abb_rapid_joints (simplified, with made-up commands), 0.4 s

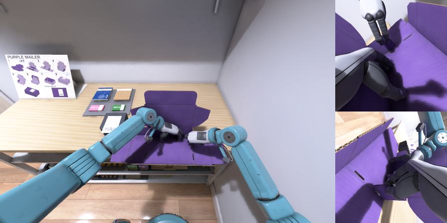R joints 14 17 -16 109 45 -71 -68, 460 -124 854, 42 0 -91, 14 99 7, 0, tips 14 40 123, 21 51 125, 6 52 124. L joints 46 8 -50 68 60 -65 -46, 488 -17 817, 0 -1 -100, -16 99 -1, 70, tips 16 -1 124, 21 -85 125, 5 -87 125. Torso joints 340. Base. Head 0 46. Camera 134 1 1398, 70 0 -72, 0 -100 0
T_ROB_R: MoveAbsJ [13.6,16.5,-15.7,108.5,44.8,-70.8,-67.7], v10, fine, tool0;
T_ROB_R: g_MoveTo 0.0;
T_ROB_R: Set_thumb [14.1,39.9,123.0];
T_ROB_R: Set_index [21.4,50.9,124.5];
T_ROB_R: Set_middle [5.6,52.3,123.9];
T_ROB_L: MoveAbsJ [46.2,7.7,-49.5,68.2,60.3,-64.5,-45.7], v10, fine, tool0;
T_ROB_L: g_MoveTo 70.4;
T_ROB_L: Set_thumb [16.2,-0.8,123.9];
T_ROB_L: Set_index [21.0,-85.5,125.3];
T_ROB_L: Set_middle [4.6,-86.9,124.7];
Set_torso [340.3];
Set_base [0.0,0.0,0.0];
Set_head [0.0,45.9];

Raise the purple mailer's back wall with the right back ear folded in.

T_ROB_R: MoveAbsJ [15.8,18.2,-14.6,104.1,49.1,-71.3,-70.9], v50, fine, tool0;
T_ROB_R: Set_thumb [23.2,69.7,108.0];
T_ROB_R: Set_index [18.9,31.2,113.8];
T_ROB_R: Set_middle [4.9,42.0,119.3];
T_ROB_L: MoveAbsJ [47.5,4.5,-49.9,62.7,59.4,-62.9,-46.1], v60, fine, tool0;
T_ROB_L: g_MoveTo 68.1;
T_ROB_L: Set_thumb [15.6,-5.8,124.6];
T_ROB_L: Set_index [20.8,-89.0,125.3];
T_ROB_L: Set_middle [4.0,-87.8,124.8];
Set_base [0.2,-0.2,0.0];
